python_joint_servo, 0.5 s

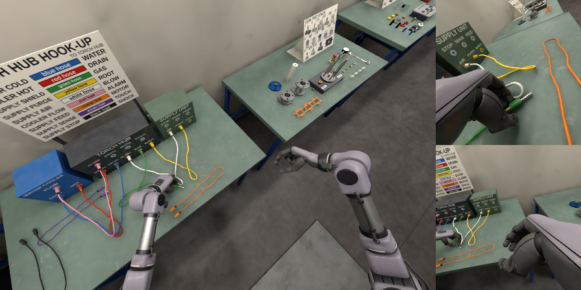R joints -1 42 123 77 -74 28, 420 -242 278, -28 64 -72, 95 27 -14, 23, tips 15 28 124, 22 66 125, 5 66 125, -11 40 66, -27 38 59. L joints -13 4 101 24 -52 -19, 397 236 15, 0 -14 -99, -96 26 -4, 22, tips 15 -28 124, 22 -66 126, 5 -65 125, -11 -40 66, -27 -38 59. Torso joints 631. Base. Head 0 64. Camera 222 0 874, 44 0 -90, 0 -100 0
right.servo_j([-0.011, 0.741, 2.144, 1.339, -1.288, 0.484])
right.gripper.move(0.023)
right.move_thumb(0.015, 0.028, 0.124)
right.move_index(0.022, 0.066, 0.125)
right.move_middle(0.005, 0.066, 0.125)
right.move_ring(-0.011, 0.040, 0.066)
right.move_little(-0.027, 0.038, 0.059)
left.servo_j([-0.228, 0.074, 1.769, 0.410, -0.916, -0.328])
left.gripper.move(0.022)
left.move_thumb(0.015, -0.028, 0.124)
left.move_index(0.022, -0.066, 0.126)
left.move_middle(0.005, -0.065, 0.125)
left.move_ring(-0.011, -0.040, 0.066)
left.move_little(-0.027, -0.038, 0.059)
torso.move(0.631)
base.move(0.000, 0.000, 0.000)
head.move(0.000, 1.116)

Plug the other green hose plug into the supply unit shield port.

right.servo_j([-0.013, 0.742, 2.145, 1.340, -1.286, 0.485])
right.move_index(0.023, 0.066, 0.125)
right.move_middle(0.005, 0.066, 0.126)
right.move_ring(-0.012, 0.040, 0.066)
left.servo_j([-0.229, 0.076, 1.764, 0.415, -0.914, -0.331])
left.gripper.move(0.012)
left.move_thumb(0.015, -0.032, 0.124)
left.move_index(0.022, -0.058, 0.125)
left.move_middle(0.005, -0.057, 0.125)
left.move_ring(-0.012, -0.040, 0.066)
head.move(0.001, 1.116)
